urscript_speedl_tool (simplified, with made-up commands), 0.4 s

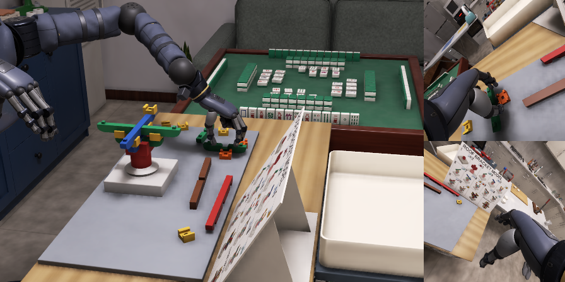R -346 414 1000, 0 100 0, 96 0 -28, 96, tips 15 -12 123, 21 106 124, 4 106 125, -13 107 122, -28 104 102. L 20 682 1517, 4 100 0, -99 4 13, 46, tips 15 -16 124, 24 -77 126, 7 -77 125, -10 -40 66, -22 -39 59. Camera 743, -1 41 91, 100 2 0

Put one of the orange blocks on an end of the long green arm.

right: speedl(in_tool([0.000, 0.000, 0.000, 0.00, 0.00, 0.00]), a=5)
right: rq_move(0)
right: set_thumb([0.000, 0.000, 0.000])
right: set_index([0.000, 0.000, 0.000])
right: set_middle([0.000, 0.000, 0.000])
right: set_ring([0.000, 0.000, 0.000])
right: set_little([0.000, 0.000, 0.000])
left: speedl(in_tool([0.002, 0.000, 0.067, 0.00, 0.00, 0.00]), a=5)
left: rq_move(163)
left: set_thumb([0.000, -0.013, 0.000])
left: set_index([0.000, 0.018, 0.000])
left: set_middle([0.000, 0.013, 0.000])
left: set_ring([0.000, 0.000, 0.000])
left: set_little([0.000, 0.000, 0.000])
